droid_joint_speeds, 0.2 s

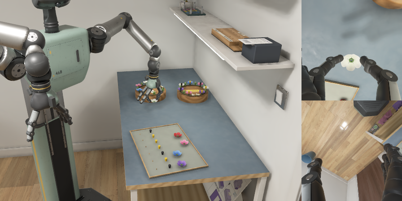R joints -16 135 26 124 -66 36 59, 420 -324 393, 0 0 -100, 0 100 0, 126, tips 0 -75 145, 23 74 147, 0 74 147, -23 74 147. L joints 64 111 -99 117 -57 -6 -21, 217 561 95, -1 -1 -100, 42 91 -1, 34, tips 0 27 145, 23 -99 131, 0 -26 147, -23 -100 132. Torso joints 832. Base. Camera 1249 -820 944, -54 71 -45, 80 60 -1

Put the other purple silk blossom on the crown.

[0.00, 0.00, 0.00, 0.00, 0.00, 0.00, 0.00, 0.00, 0.000, 0.000, 0.000, 0.000, 0.000, 0.000, 0.000, 0.000, 0.000, 0.000, 0.000, 0.000, 0.02, 0.46, -0.20, -0.22, 0.17, 0.26, -0.53, 0.75, 0.000, 0.000, 0.000, 0.000, 0.000, 0.000, 0.000, 0.000, 0.000, 0.000, 0.000, 0.000, -0.001, 0.000, 0.000, 0.00]
